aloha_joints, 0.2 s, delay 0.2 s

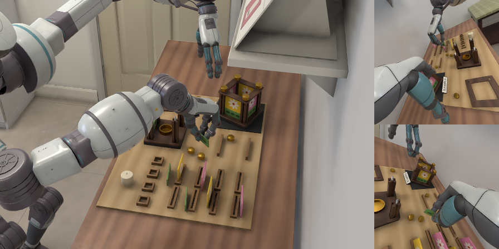R joints 133 16 -82 83 90 -61 8, 803 203 128, 3 5 -100, 49 87 6, 0, tips 21 45 153, 33 63 154, 9 65 153. L joints 24 102 25 98 125 -69 -33, 652 514 167, 0 -2 -100, -72 70 -1, 119, tips 21 14 152, 30 -130 154, 6 -130 154. Torso joints 284. Base. Camera 1351 -858 1114, -39 68 -62, 87 49 0
[0.418, 1.788, 0.429, 1.703, 2.174, -1.196, -0.580, 1.00, 0.021, 0.014, 0.152, 0.030, -0.130, 0.154, 0.006, -0.130, 0.154, 2.323, 0.275, -1.425, 1.442, 1.578, -1.066, 0.143, 0.00, 0.021, 0.045, 0.153, 0.033, 0.063, 0.154, 0.009, 0.065, 0.153, 0.284, 0.000, 0.000, 0.000]

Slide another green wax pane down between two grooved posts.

[0.421, 1.789, 0.431, 1.703, 2.174, -1.198, -0.579, 1.00, 0.021, 0.014, 0.152, 0.030, -0.130, 0.154, 0.006, -0.130, 0.154, 2.310, 0.280, -1.350, 1.500, 1.756, -1.135, -0.125, 0.00, 0.023, 0.061, 0.148, 0.032, 0.057, 0.151, 0.008, 0.060, 0.151, 0.283, 0.000, 0.000, 0.000]
